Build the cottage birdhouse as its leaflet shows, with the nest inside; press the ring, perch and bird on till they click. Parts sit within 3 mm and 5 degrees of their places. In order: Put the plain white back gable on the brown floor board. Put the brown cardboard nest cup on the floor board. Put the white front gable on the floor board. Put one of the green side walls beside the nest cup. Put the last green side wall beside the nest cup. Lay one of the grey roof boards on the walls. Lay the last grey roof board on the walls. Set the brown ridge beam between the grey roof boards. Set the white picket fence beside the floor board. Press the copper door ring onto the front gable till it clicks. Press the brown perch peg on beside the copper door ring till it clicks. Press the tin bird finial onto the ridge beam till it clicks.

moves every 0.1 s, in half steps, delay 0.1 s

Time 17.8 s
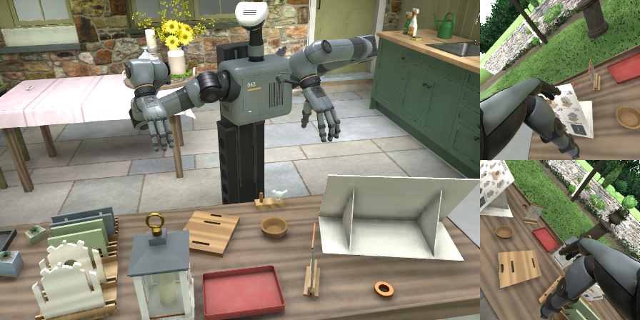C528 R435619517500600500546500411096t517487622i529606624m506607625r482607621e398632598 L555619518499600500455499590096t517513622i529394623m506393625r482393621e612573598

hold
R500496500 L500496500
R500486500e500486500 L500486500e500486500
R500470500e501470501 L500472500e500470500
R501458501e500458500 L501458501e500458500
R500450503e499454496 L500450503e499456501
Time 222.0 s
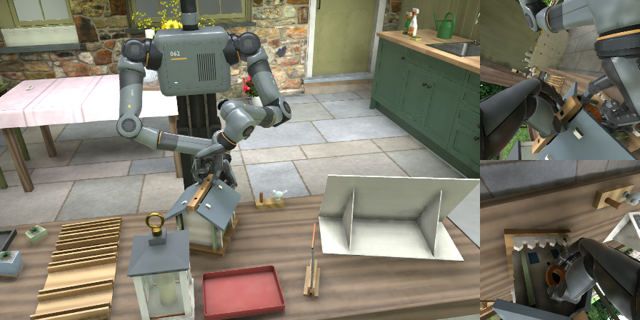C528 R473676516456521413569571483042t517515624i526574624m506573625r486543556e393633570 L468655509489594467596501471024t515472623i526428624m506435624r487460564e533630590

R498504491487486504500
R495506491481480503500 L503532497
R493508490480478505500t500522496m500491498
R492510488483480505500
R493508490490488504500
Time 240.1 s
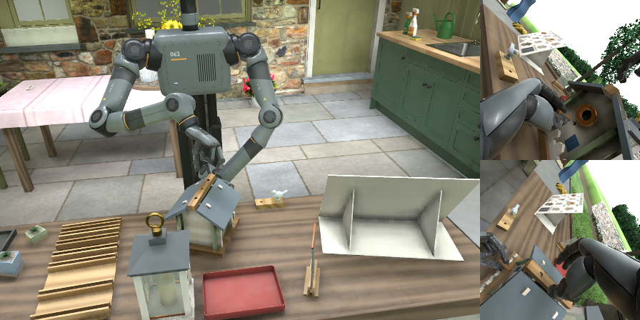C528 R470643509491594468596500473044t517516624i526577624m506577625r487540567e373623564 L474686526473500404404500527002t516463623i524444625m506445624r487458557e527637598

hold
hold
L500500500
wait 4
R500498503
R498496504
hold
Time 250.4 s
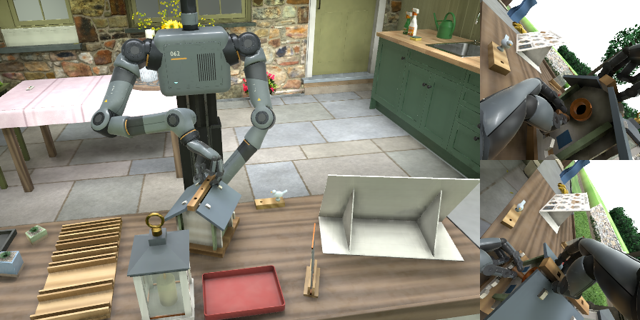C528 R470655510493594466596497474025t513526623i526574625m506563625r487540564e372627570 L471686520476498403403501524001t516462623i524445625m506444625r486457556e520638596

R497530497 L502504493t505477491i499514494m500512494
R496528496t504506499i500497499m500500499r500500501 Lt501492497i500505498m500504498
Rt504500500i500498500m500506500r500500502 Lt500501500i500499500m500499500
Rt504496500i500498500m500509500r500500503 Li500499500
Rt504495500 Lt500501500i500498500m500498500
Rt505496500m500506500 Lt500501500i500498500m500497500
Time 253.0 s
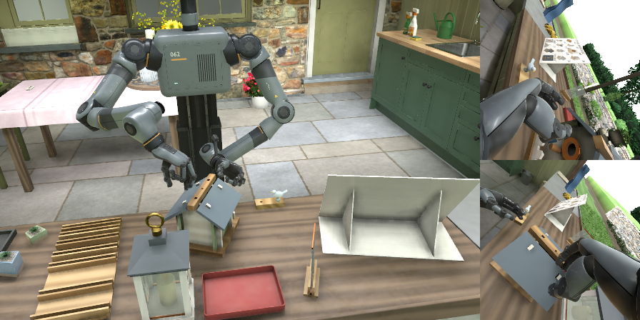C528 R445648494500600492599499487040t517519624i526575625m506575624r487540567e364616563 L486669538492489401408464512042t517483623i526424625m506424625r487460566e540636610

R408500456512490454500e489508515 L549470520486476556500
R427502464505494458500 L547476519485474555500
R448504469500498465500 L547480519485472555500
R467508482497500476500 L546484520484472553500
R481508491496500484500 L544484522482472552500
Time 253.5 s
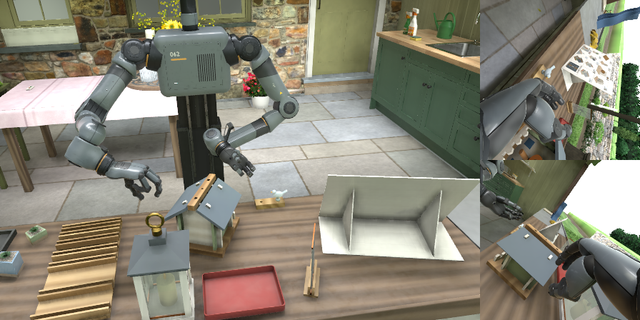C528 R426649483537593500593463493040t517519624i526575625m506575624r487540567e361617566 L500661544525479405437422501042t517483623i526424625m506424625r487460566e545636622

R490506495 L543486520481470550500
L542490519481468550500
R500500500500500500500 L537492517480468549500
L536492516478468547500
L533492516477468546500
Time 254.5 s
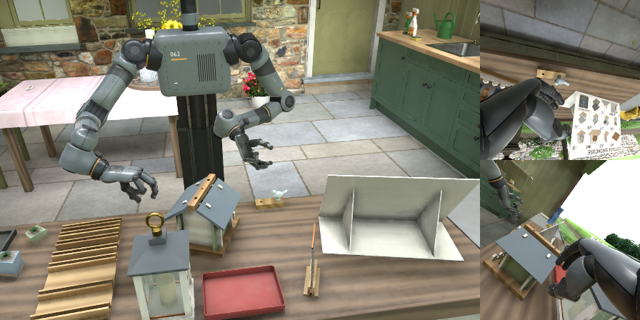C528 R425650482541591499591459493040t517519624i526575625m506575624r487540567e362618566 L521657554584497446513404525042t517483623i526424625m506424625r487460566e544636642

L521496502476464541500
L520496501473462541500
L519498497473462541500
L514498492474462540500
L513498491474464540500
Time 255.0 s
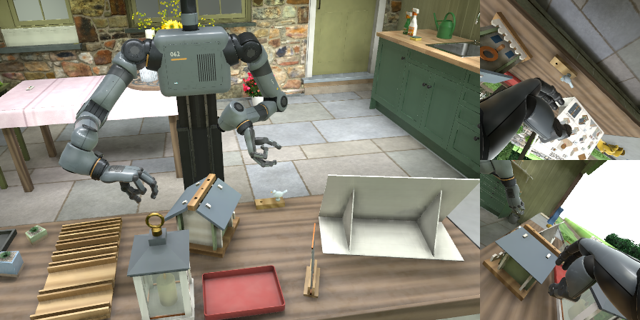C528 R425650482541591499591459493040t517519624i526575625m506575624r487540567e362618566 L528657555594527479534426559042t517483623i526424625m506424625r487460566e537639649

L510498488474462540500
L509500486474462540500
L508500482473462538500
L508502479473462538500
L507502475473462538500
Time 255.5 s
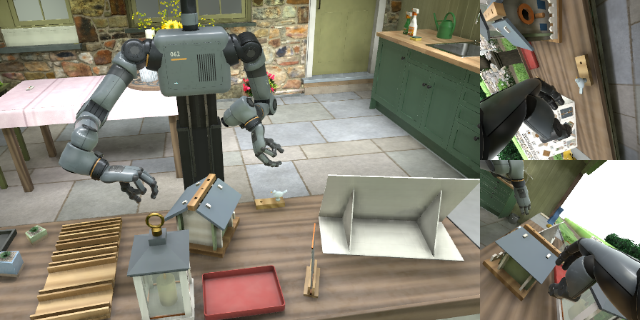C528 R425650482541591499591459493040t517519624i526575625m506575624r487540567e362618566 L530658552582558501529458586042t517483623i526424625m506424625r487460566e525643650

L504504475473462538500e462510488
L503508473473462538500e478506488
L501516472474462537500e500502492
L500524473476464536500e499500496
L499540479477470532500e495500507
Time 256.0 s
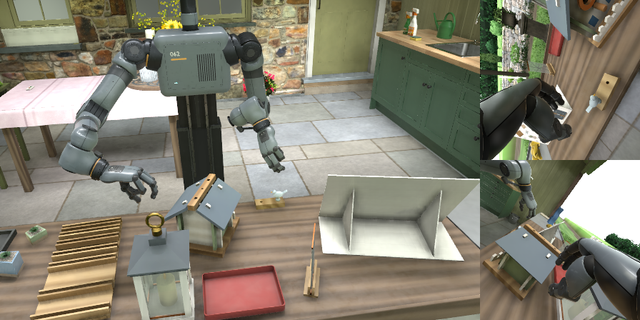C528 R425650482541591499591459493040t517519624i526575625m506575624r487540567e362617566 L530662545554584509503488599042t517483623i526424625m506424625r487460566e518645646

L496550484482476525500e501498516
L498548491488484516500e502496514
L499536496494492508500
L499520499497498503500
hold
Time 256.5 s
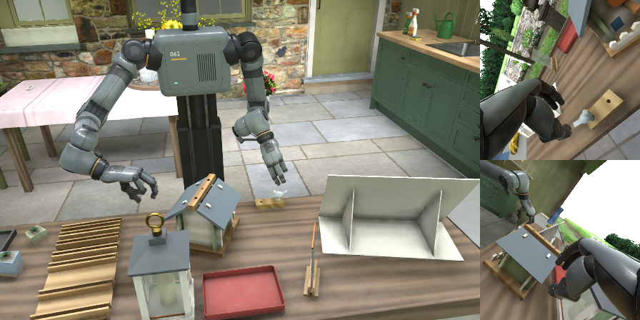C528 R425650482541591499591459493040t517519624i526575625m506575624r487540567e362617566 L529673541537593506487499599042t517483623i526424625m506424625r487460566e517644648

hold
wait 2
L498518504499500501500
L497536506
L497546506
L499546501
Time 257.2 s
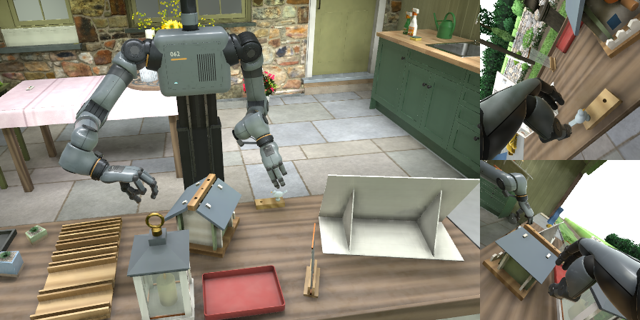C528 R425650482541591499591459493040t517519624i526575625m506575624r487540567e362617566 L529678542537593505488500599042t517483623i526424625m506424625r487460566e516644651

L500546500
L500544500
L500536503
L500526503
L500514500
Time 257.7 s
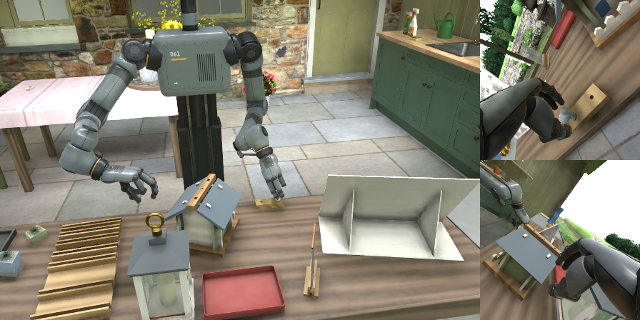C528 R425650482541591499591459493040t517519624i526575625m506575624r487540567e362617566 L529689542537593505488500599042t517483623i526424625m506424625r487460566e516644652

hold
hold
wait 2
L501500499t500497500i500504500m500503500
Lt500495500i499506500m500505500
Lt500495500i499506500m500505500
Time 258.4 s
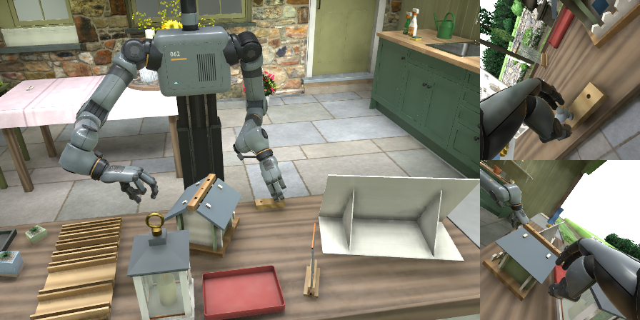C528 R425650482541591499591459493040t517519624i526575625m506575624r487540567e362617566 L529691542537593505488500599042t517483623i526424625m506424625r487460566e515644652

Lt500496500i499507500m500505500
Lt500496500i499507500m500505500
Lt500496500i499507500m500505500
Lt500496500i499507499m500505500
Lt500496500i499507499m500505500
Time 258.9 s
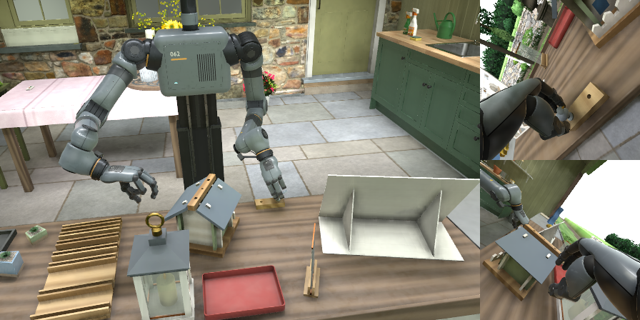C528 R425650482541591499591459493040t517519624i526575625m506575624r487540567e362617566 L529691542537593505488500599024t517475624i525436625m506433625r487460566e515644651

Lt500501500i500503500m500506500
Li500501500m500506500
Lm500506500
L501502501t500492499i500504499m500501499
Lt501484496i499508497m500503497r500500498
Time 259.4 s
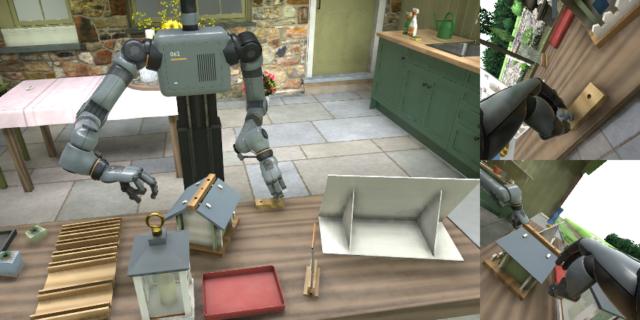C528 R425650482541591499591459493040t517519624i526575625m506575624r487540567e362617566 L529691542537593505488500599020t517476624i525440625m506440625r487460566e515644651

Lt501485497i499507498r500500497
L500498500t502485496i499507497m500506497
L500482500t502485496i499508497m500507497r500500497
L499462499t502484496r500500497
L496440490499506499500r500500497
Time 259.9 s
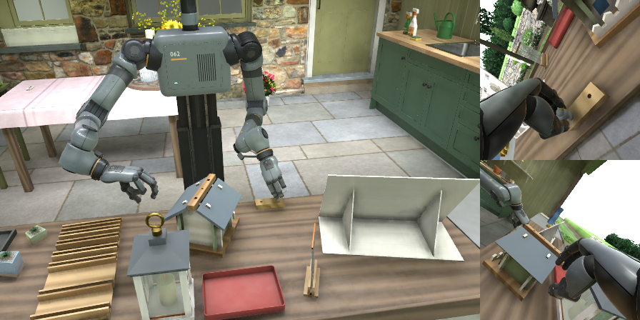C528 R425650482541591499591459493040t517519624i526575625m506575624r487540567e362617566 L529690542537593505488500599017t516473623i525441624m506439624r487460563e516644652

L494424479499514499500i499509497r500500497
L485414457500526500500t502483495m500507497
L479410435500538500500r500499497
L472414422500548500500t502481495i499510497m500508497
L467420419500554500500t502479494i499511496m500510496
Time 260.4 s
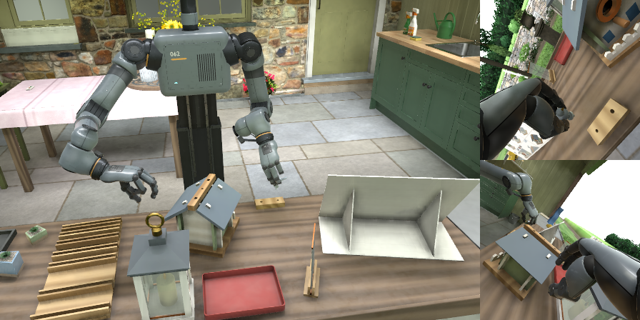C528 R425650482541591499591459493040t517519624i526575625m506575624r487540567e362617566 L526670533537593497507501600016t516473623i525441625m506439624r487460559e522645643

L462426421500558500500r500499499
L458430425500560500500i499512496
L451436431500560500500m500509496r500498499
L446442438500560500500
L441450448501558501500
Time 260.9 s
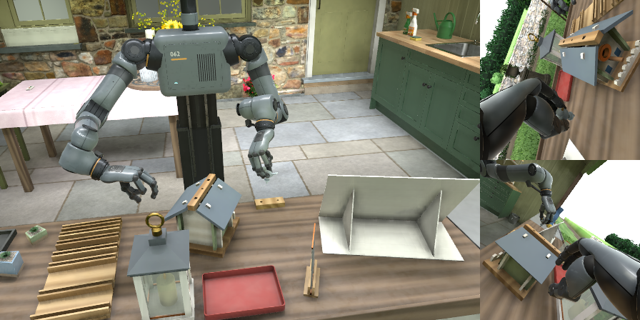C528 R425650482541591499591459493040t517519624i526575625m506575624r487540567e362617566 L515650511531592478558500581016t516473623i525441625m506440624r486458556e535640617

L435452456500558503500
L426458467500560503500
L422462474500560500500
L417468484500560500500
L411474492501560501500
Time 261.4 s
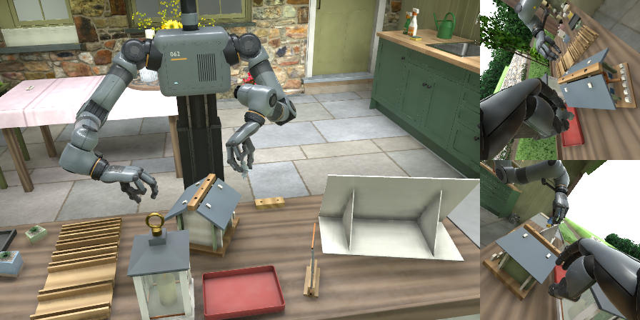C528 R425650482541591499591459493040t517519624i526575625m506575624r487540567e362617566 L496637499515592465593499537016t516473623i525441625m506440624r486457556e539630596

L408482497501558501500e470476444
L411492500501554501500
L422510504500546500500
L436524504500538500500
L457532504501526501500
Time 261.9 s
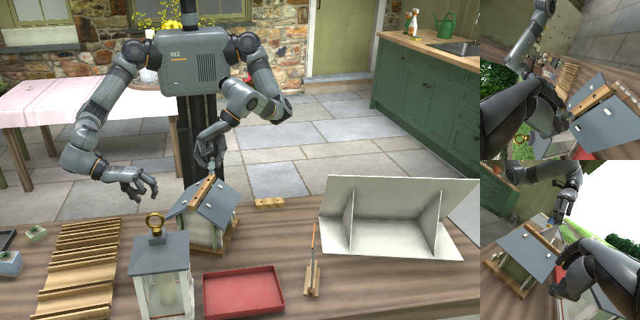C528 R425650482541591499591459493040t517519624i526575625m506575624r487540567e362618566 L471634498495593463599499486016t516473623i525441625m506440624r486457556e532623581

L477530502500514503500
L493518501
L499506501500500500500
hold
hold
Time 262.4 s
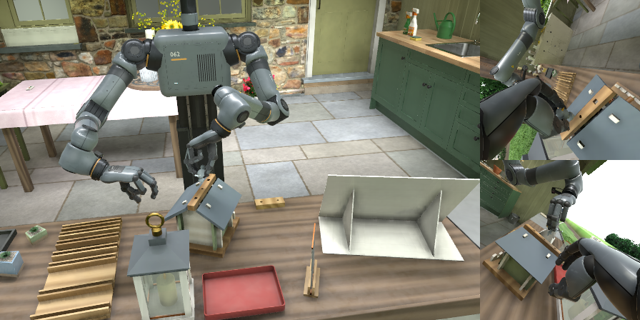C528 R425650482541591499591459493040t517519624i526575625m506575624r487540567e362618566 L465640498490593464596500473016t516473623i525441625m506440624r486457556e529623580

Lt504479493
hold
hold
L500510503497498494500
L496522504493498490500
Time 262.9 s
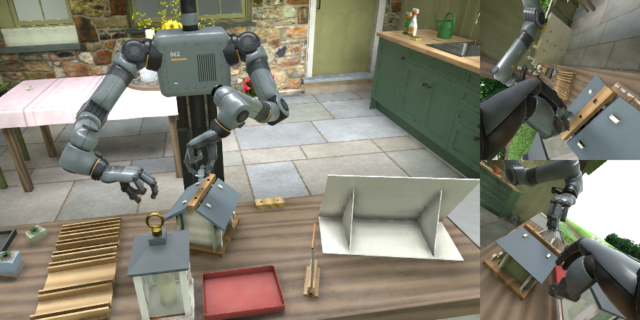C528 R425650482541591499591459493040t517519624i526575625m506575624r487540567e362618566 L465640498491593463596499473016t517472623i525441625m506440624r486457556e529623579

L496522504492498488500
L498516504493498490500
L500512503497498494500
L500510500
L500508500t502480494
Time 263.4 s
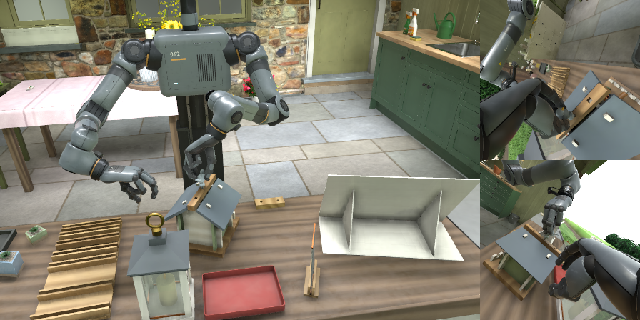C528 R425650482541591499591459493040t517519624i526575625m506575624r487540567e362618566 L464645499499591459596490475016t517472623i525441625m506440624r486457556e529625581

L500508500
hold
hold
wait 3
L500502500
L500506500
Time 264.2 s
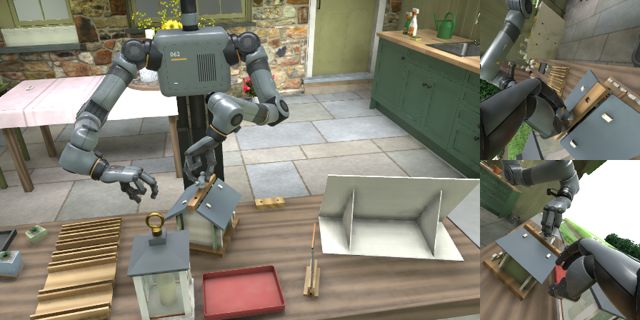C528 R425650482541591499591459493040t517519624i526575625m506575624r487540567e362618566 L464647499499591459596490475016t517472623i525441625m506440624r486457556e529625581

L500508503
L500508503
L500508500
L500512500
L500514500
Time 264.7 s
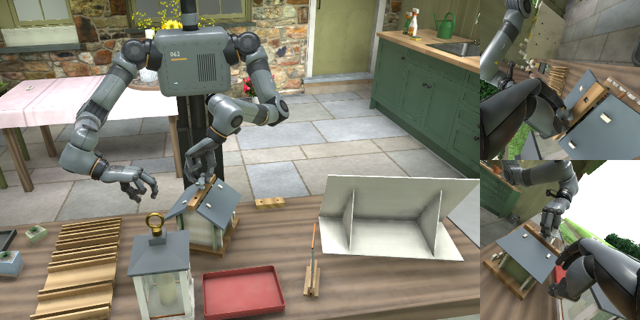C528 R425650482541591499591459493040t517519624i526575625m506575624r487540567e362618566 L464648499499591459596490475016t517473623i525441625m506440624r486457556e529625582

L500518500
L501522499
L501524499m500508498
hold
L500502497500500500500
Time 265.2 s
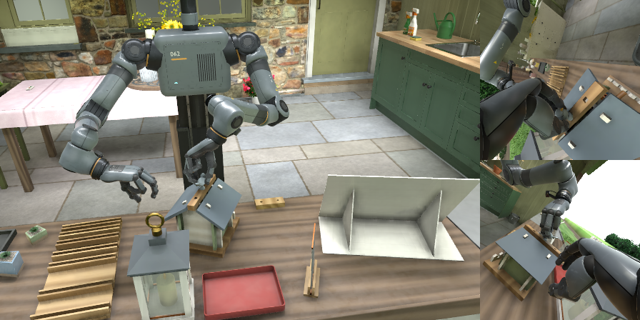C528 R425650483541591499591459493040t517519624i526575625m506575624r487540567e362618566 L464649499498591458597490476016t516473623i524443624m506440624r486457556e529626582

L501502499501500499500i499509496m500509496
L500504497
hold
hold
hold
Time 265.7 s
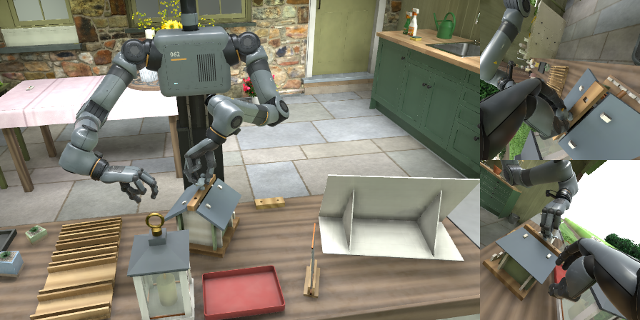C528 R425650482541591499591459493040t517519624i526575625m506575624r487540567e362618566 L464648498499591458596490476016t516473623i524442624m506440624r486457556e529626582

hold
Lt502482495i499509497m500507497
L501504501503500500500t501492499i500504499m500503499
Lt500501500i500499500m500499500
Lt500501500i500499500
Lt500501500i500498500m500498500
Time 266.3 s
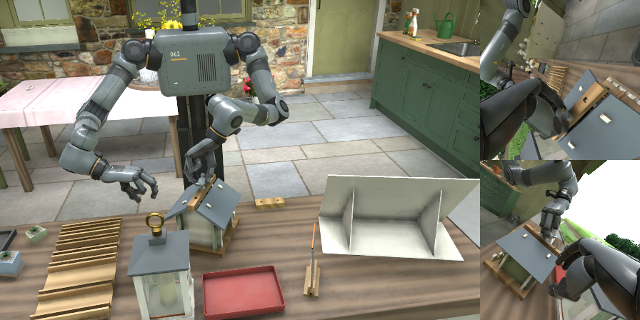C528 R425650482541591499591459493040t517519624i526575625m506575624r487540567e362618566 L464648499499591459596490475017t516474624i525442625m506440624r486457556e529625582

Lt500502500i500498500m500498500
Lt500504500i500495500m500495500
Lt501509500i501487500m500488500r500501504
Lt501506500i501487500r500503506
Lt500502500r500502507
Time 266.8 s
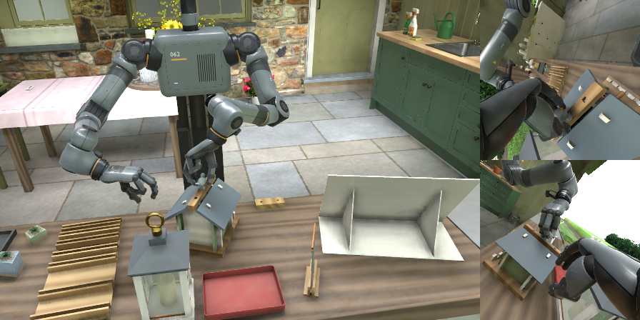C528 R425650482541591499591459493040t517519624i526575625m506575624r487540567e362618566 L464649499499591459596490475030t516480624i525434625m506432624r486457557e529626582

Lt500499500r500501506
Lr500500504
L500498500r500500503
L500486506
L499470514
